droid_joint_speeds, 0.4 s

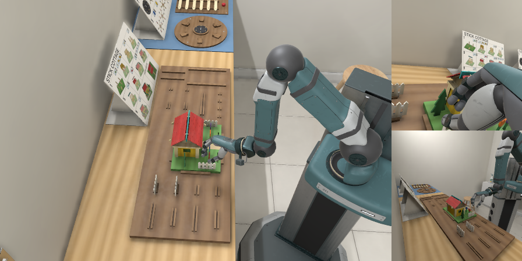R joints 80 45 141 -67 31, 170 -446 147, 38 -38 -85, -25 -92 30, 16, tips 15 31 124, 22 62 125, 4 62 125. Torso joints 723. Base. Camera 871 -32 1258, -54 -36 -76, -56 83 1

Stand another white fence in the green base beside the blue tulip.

[-0.01, 0.00, 0.00, -0.01, 0.01, 0.83, 0.000, 0.000, 0.000, 0.000, 0.000, 0.000, 0.000, 0.000, 0.000, 0.000, 0.000, 0.000, 0.000]
